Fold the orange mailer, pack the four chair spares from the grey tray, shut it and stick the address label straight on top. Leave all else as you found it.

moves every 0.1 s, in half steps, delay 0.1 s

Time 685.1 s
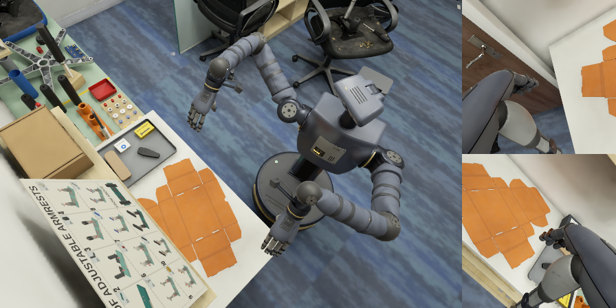C563 R493748414500600500445500417096t515488623i521606624m504606625r487607622l472604602e545724500 L556748300500600500555500583096t515512623i521394624m504394625r487393622l472396602e643728303

hold
L521514494498504502500
L555536484496508504500
L576552476495510507500
L582556476495510507500
L580554478494510505500
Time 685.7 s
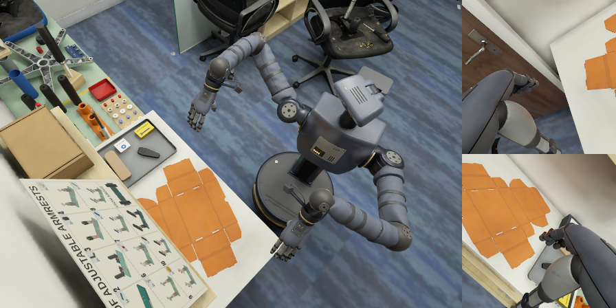C563 R493748414500600500445500417096t515488623i521606624m504606625r487607622l472604602e545724500 L570758296495600496561506579096t515512623i521394624m504394625r487393622l472396602e661737294

L578554480494512505500e602542476
L578554478494512505500e603538486
L580554476494512505500
L580554476494512505500
L578554478494510505500
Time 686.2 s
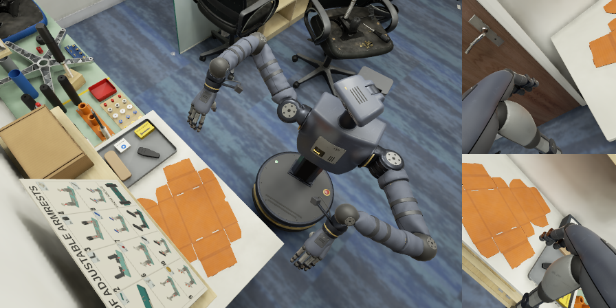C563 R493748414500600500445500417096t515488623i521606624m504606625r487607622l472604602e545724500 L592773290490599491569514571096t515512623i521394624m504394625r487393622l472396602e690749291

L578554478495510507500
L578554478495512507500
L580554476494512505500
L580554476494510505500
L578554478495510507500
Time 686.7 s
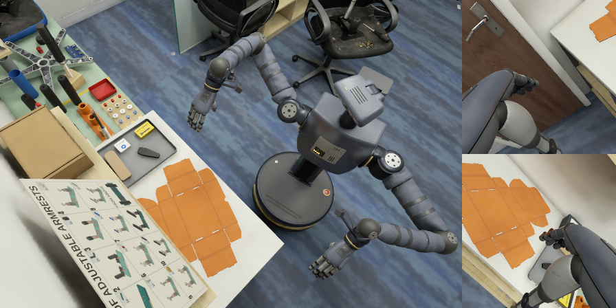C563 R493748414500600500445500417096t515488623i521606624m504606625r487607622l472604602e545724500 L613788283483598486575522563096t515512623i521394624m504394625r487393622l472396602e720759301

L578554478495512507500
L559540484496508504500
L525518493
hold
L496500498500500498500
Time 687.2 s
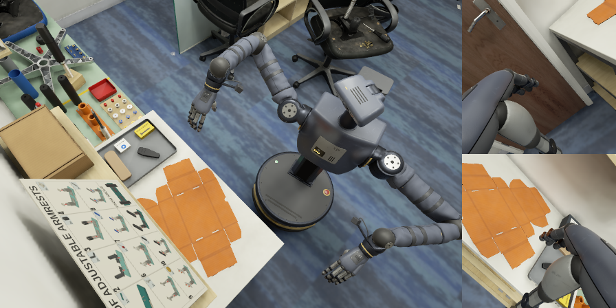C563 R493748414500600500445500417096t515488623i521606624m504606625r487607622l472604602e545724500 L625796280479597485577526558096t515512623i521394624m504394625r487393622l472396602e734759312

hold
hold
R502494500 L502494500e500490500
R500484500e500484500 L500484500e502478502
R500472500e500470500 L500470502e500468500
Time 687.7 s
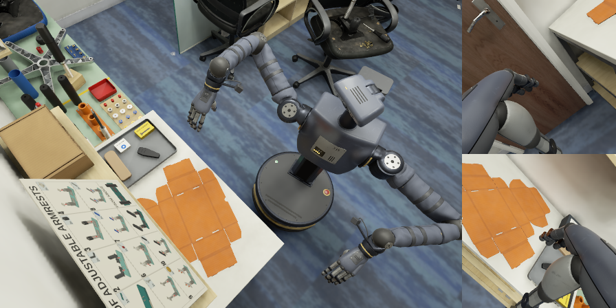C563 R493746414500600500445500417096t515488623i521606624m504606625r487607622l472604602e545723500 L625795280479597485578526557096t515512623i521394624m504394625r487393622l472396602e734757311

R500458500e500460500 L500458502e500460500
R500448500e500456498 L500448500e500456500
R500452500e500460498 L500454500e500460500
R500462500e500464500 L500464500e500466500
R500462500e500464500 L500462500e500464500
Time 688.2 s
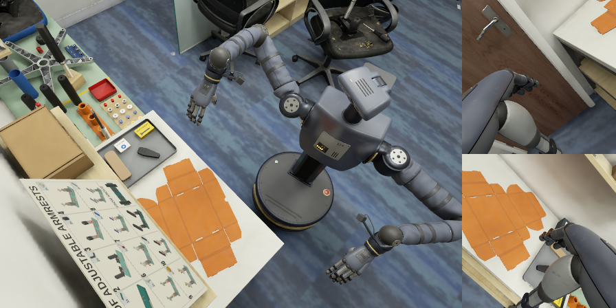C563 R493734414500600500445500417096t515488623i521606624m504606625r487607622l472604602e545712499 L625783280480597485578526558096t515512623i521394624m504394625r487393622l472396602e734747311

R500464500e500464500 L500462500e500464500
R500466500e500466502 L500466500e500464500
R500464500e500464502 L500464500e500462500
R500464500e500462502 L500462500e500462500
R500462500e500460502 L500462500e500460500
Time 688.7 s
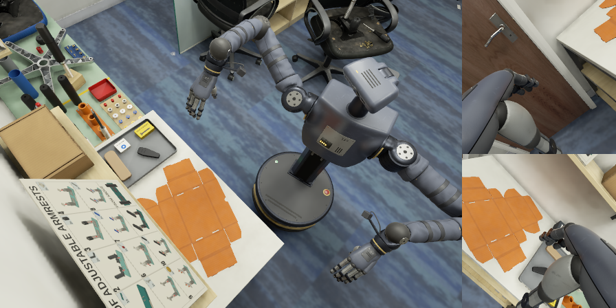C563 R493724414500600500445500417096t515488623i521606624m504606625r487607622l472604602e544701499 L625772280479597485578526558096t515512623i521394624m504394625r487393622l472396602e734736311

R500466500e502460502 L500468500e500458500
R500478500e502470502 L500478500e500468502
hold
hold
hold
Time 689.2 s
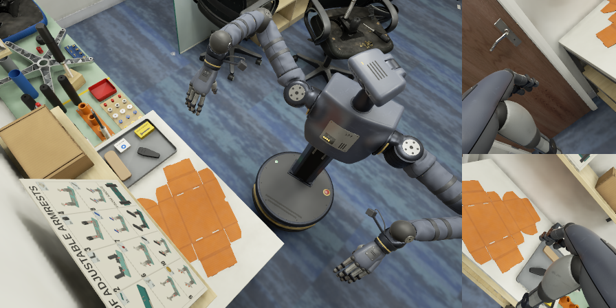C563 R493719414500600500445500417096t515488623i521606624m504606625r487607622l472604602e545695500 L625768280479597485578526558096t515512623i521394624m504394625r487393622l472396602e734730311

hold
hold
B499500496
B498500487
B496500475
R500498504 L498498502 B493500464
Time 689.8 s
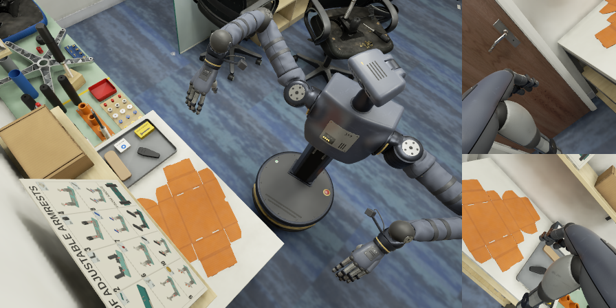C563 R494719418500600500443500418096t515488623i521606624m504606625r487607622l472604602e548695504 L622767281479597485579526556096t515512623i521394624m504394625r487393622l472396602e731730309

B491500454
R501500506 L498498502 B490501444
R500500504 B488501437
B487501432
B487501428
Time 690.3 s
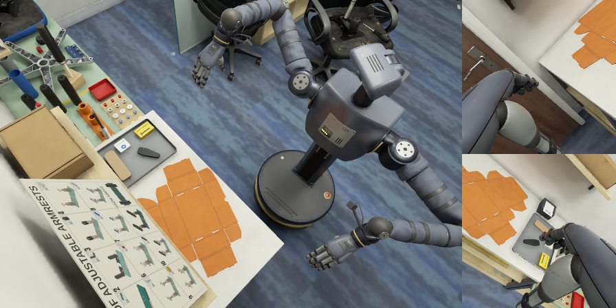C563 R500719453500600500427500431096t515488623i521606624m504606625r487607622l472604602e573696527 L597767292477597490589526538096t515512623i521394624m504394625r487393622l472396602e708730296

B486501424
B485501424
B486501425
B487501427
B487501432
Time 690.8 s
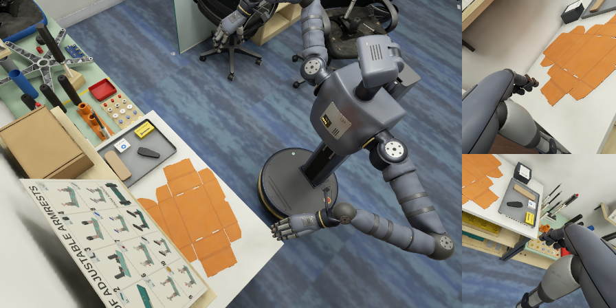C563 R521719498500600500411500455096t515488623i521606624m504606625r487607622l472604602e613696548 L568767316475597497596526511096t515512623i521394624m504394625r487393622l472396602e675730288

B488501439
B490501446
B492501455
B494500465
R498500496 L500500498 B496500476
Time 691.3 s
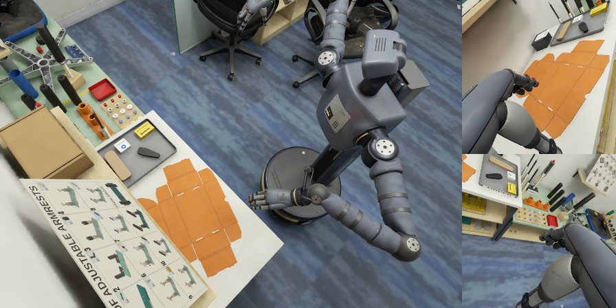C563 R545719526500600500403500475096t515488623i521606624m504606625r487607622l472604602e641696555 L552767338475597502596526491096t515512623i521394624m504394625r487393622l472396602e653730288

B497500487
R498500496 L502500496 B502500497
B512500501
R496500498 B524500500
B535500499
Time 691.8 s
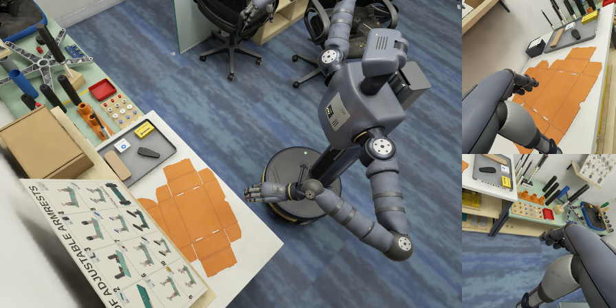C563 R546719529499600500402499478096t515488623i521606624m504606625r487607622l472604602e639695554 L548767340474597503596526488096t515512623i521394624m504394625r487393622l472396602e646730287

B546500499
B554500499
B559500498
B562500498
B563500499
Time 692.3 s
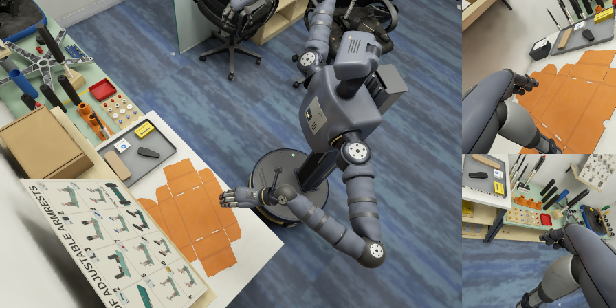C563 R518719523500600500402500478096t515488623i521606624m504606625r487607622l472604602e611695548 L519767334474597503596526488096t515512623i521394624m504394625r487393622l472396602e616730281

B561500499
B557500499
B550500500
B540500500
L504498502 B529500500
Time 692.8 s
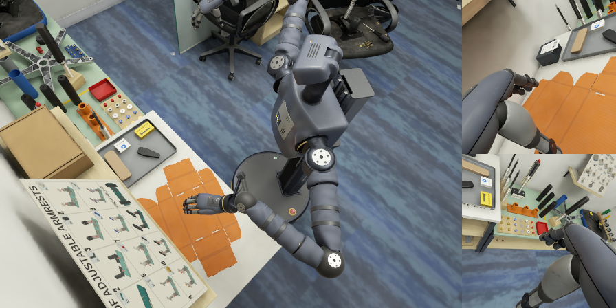C563 R487719516500600500402500478096t515488623i521606624m504606625r487607622l472604602e582695542 L488768328475597503596525487096t515512623i521394624m504394625r487393622l472396602e587730275

B518500500
B506500502
B498500510
B495500523
R502498498 L504498498 B494500538
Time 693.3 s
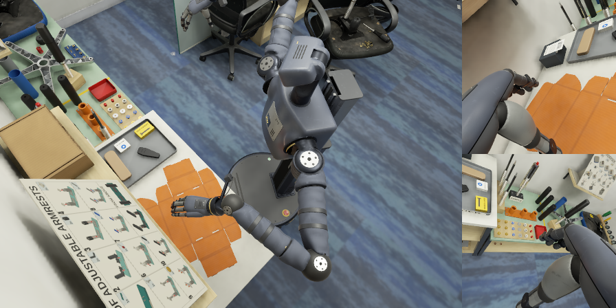C563 R480719513500600500403500477096t515488623i521606624m504606625r487607622l472604602e575695540 L485767325475597503596525489096t515512623i521394624m504394625r487393622l472396602e588730274

B493500550
B491500560
R500500498 L502500500 B490499566
L504498500 B489499571
L504498500 B489499573
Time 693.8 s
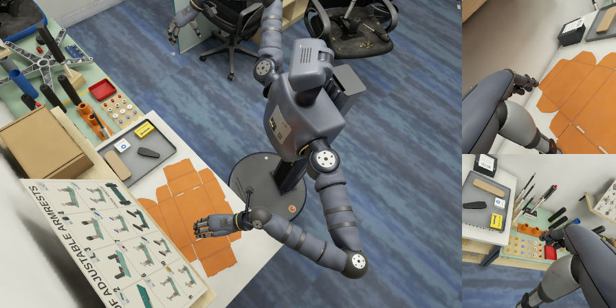C563 R466719488500600500410500457096t515488623i521606624m504606625r487607622l472604602e551695535 L511767306475597497596526510096t515512623i521394624m504394625r487393622l472396602e625730278

B489499571
B489499567
B490499561
B492500552
L498500500 B494500541
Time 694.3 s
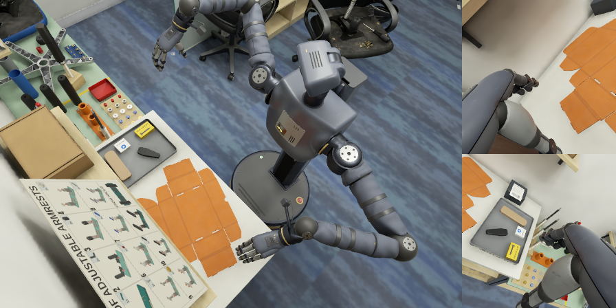C563 R457719456500600500424500435096t515488623i521606624m504606625r487607622l472604602e528695523 L547767291476597491591526534096t515512623i521394624m504394625r487393622l472396602e663730293

R498500502 L496502500 B496500528
B498500514
R500500504 L496500502
hold
hold
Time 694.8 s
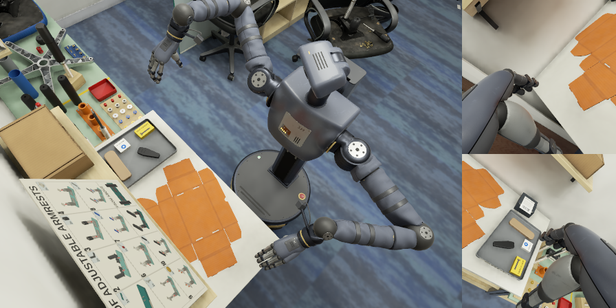C563 R456719447500600500429500430096t515488623i521606624m504606625r487607622l472604602e524695520 L557767289477597489588526540096t515512623i521394624m504394625r487393622l472396602e670730297

hold
hold
Lt501500500i500499500
Lt520488503i501493497m500496500r500499500
Lt550458495i502483492m500486497r499491497l499498499
Lt558429477i504469479m500466488r498484494l495492495
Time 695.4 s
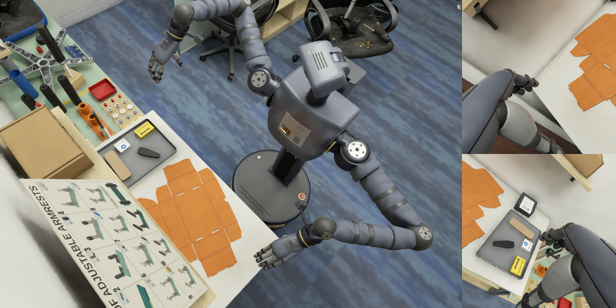C563 R456719447500600500429500430096t515488623i521606624m504606625r487607622l472604602e524695520 L557767289477597489588526540096t528506625i522392623m504391625r487392621l472396602e670730297

Lt532413458i505471478m500466485r496471483l491486489
Lt492424457m500473483l491486486
Li502491491m501486488r498486489l494491490
Lt483481489r499495495l497496495
Lt494499501i496510508m500508507r499500500
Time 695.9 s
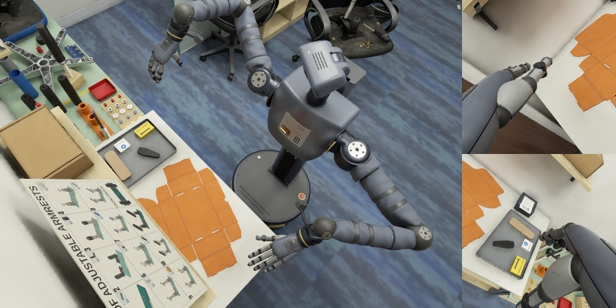C563 R456719447500600500429500430096t515488623i521606624m504606625r487607622l472604602e524695520 L557767289477597489588526540030t562400577i526362603m504349605r483361604l462381591e670730297

Lt496514509i491539523m499547522r500523514l499508506
Lt489528512i491569523m500591505r504574512l505544514
Lt478540506i496569510m502591465r507593475l514573492
Lt470542495i500549499m502555449r506567449l514565463
Lt478527494r503525458l518528456
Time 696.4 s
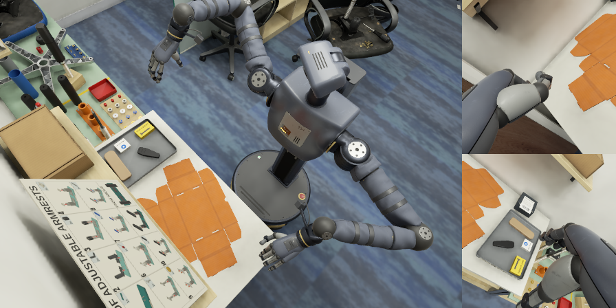C563 R456719447500600500429500430096t515488623i521606624m504606625r487607622l472604602e524695520 L557767289477597489588526540000t540432588i517437628m505450597r488451599l465450596e670730297

Lt487516495i500509498
Lt494504497i500505498r500500494l501500493
Rt501500500i500501500 Lt497502498i500502499r500499495l500500498
Rt520512503i501507497m500504500r500501500 Lt498502499i500501500
Rt550542495i502517492m500514497r499509497l499502499
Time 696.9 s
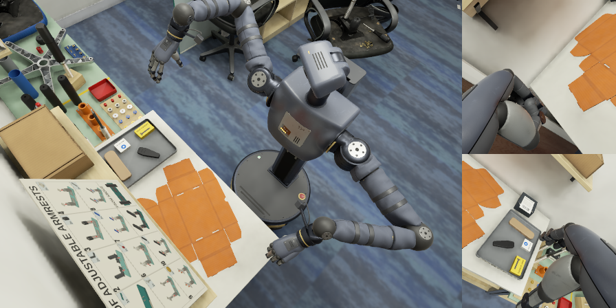C563 R456719447500600500429500430096t516488623i521606624m504606625r487607622l472604602e524695520 L557767289477597489588526540000t522454581i517451625m506456575r490460567l478461561e670730297

Rt558571477i504531479m500534488r498516493l495508495
Rt532587458i504529478m500533485r496529483l491514489
Rt493576456i503519484m501527483l491514486
Rt478546472i502509491m501514488r497519485l494509490
Rt484520487m500508492l497504495
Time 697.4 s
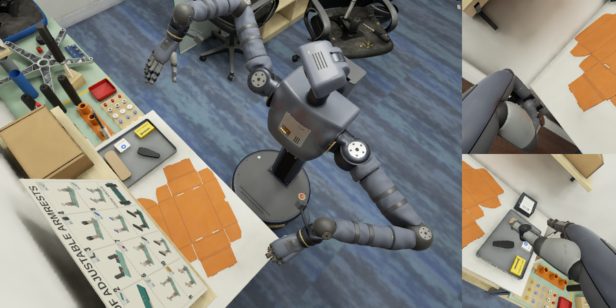C563 R456719447500600500429500430037t569592581i526639603m504648608r484637605l463618591e524695520 L557767289477597489588526540000t521456580i517452625m506456575r490460566l478461560e670730297

Rt494502501i496490509m499493506r499502497
Rt496485510i491460524m499455522r501471518l499492505
Rt488470513i491429524m500409506r504422514l505456514
Rt477459506i496429512m502408466r507405475l514426493
Rt470460496i500450499m503443450r506433448l514435465
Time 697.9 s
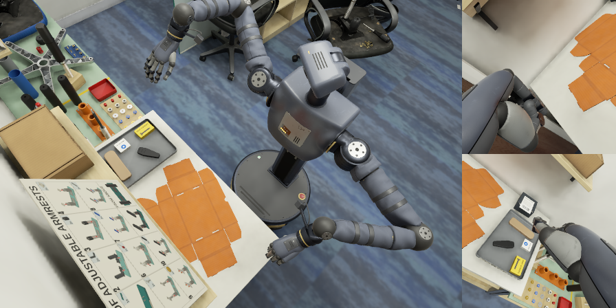C563 R456719447500600500429500430000t549581588i516584629m503578621r485584619l462588604e524695520 L557767289477597489588526540000t521456580i517452625m506456575r490460566l478461560e670730297

Rt477471493r503476459l518471457
Rt487484495
Rt493496496i501497499m500500496r500500494l501500493
R499508494t497498498l500500498 L492506499
R493538473496494502500 L461526492500502500500
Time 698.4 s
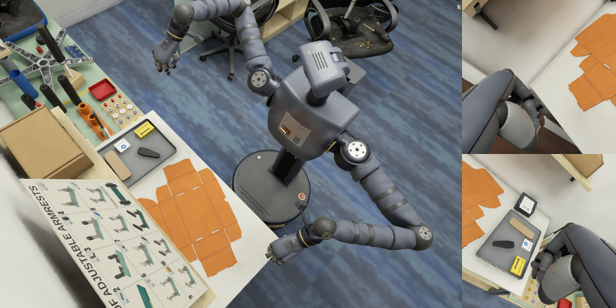C563 R456719447500600500429500430000t522546581i517549625m506543575r490540568l478539561e524696520 L556767289477597489588526540000t521456580i517452625m506456575r490460566l478461560e669730296

R487570451494490505500 L428546485500504502500
R482582440494490505500 L412554483498504502500
R482582438492490505500i500499500 L412556483498504502500
R486580441492490505500 L416554482
R488580443492488505500 L418552484498504504500
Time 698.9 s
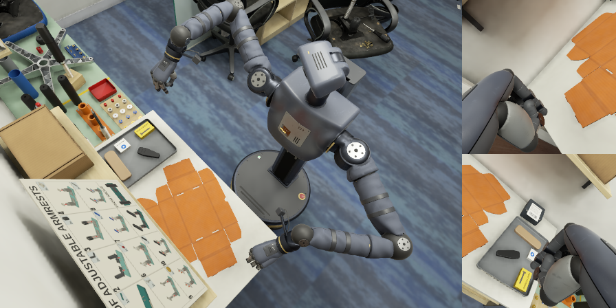C563 R452738433497600494435494424000t521544581i518548625m506544574r490540566l478539560e514702519 L536780284475596490589527537000t521456580i517452625m506456575r490460566l478461560e648739289

R488582441492488505500 L416554484e419528490
R484582441492490505500 L416554482498504502500
R484582441492490505500 L414552483498504502500
R486580441492490505500 L416554482498502504500
R486580441492490505500 L416554482498502504500
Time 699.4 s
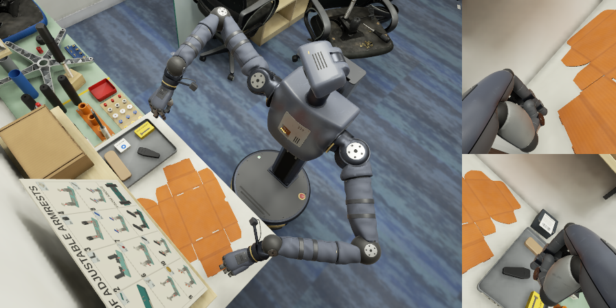C563 R448761416494599487444486418000t521544581i518548624m506544574r490540566l478539560e500712512 L513795280473596490590528534000t521456580i517452625m506456575r490460566l478461560e626747288

R486580441493490507500 L416554482498504502500
R486580443493490507500 L416552482498504502500
R486582443492488505500 L424546484498504504500
R484582441492488505500 L455526488
R484580441492490505500
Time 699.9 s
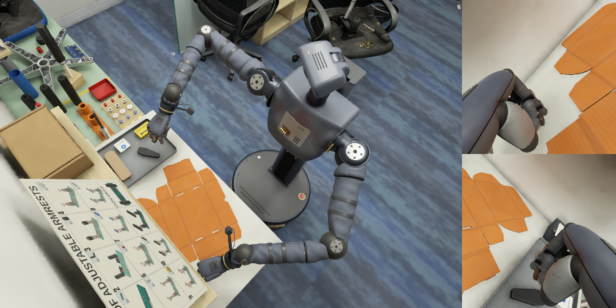C563 R444784400491598480454478414000t521544581i518548624m506544574r490540566l478539560e487731502 L491809276471595491590531530000t521456580i517452625m506456575r490460566l478461560e605753293

R488578441492490505500 L502498498
R488578441493490507500
R484582443493490507500
R485574449494490505500
R493542469
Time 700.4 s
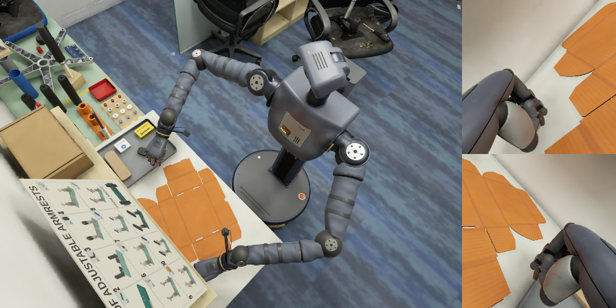C563 R440806383489596472464470412000t521544581i518548624m506544574r490540566l478539560e482751489 L491809275470595490590531530000t521456580i517452625m506456575r490460566l478461560e605753293

R499510490498500502500
hold
hold
hold
R500506500 L500506500
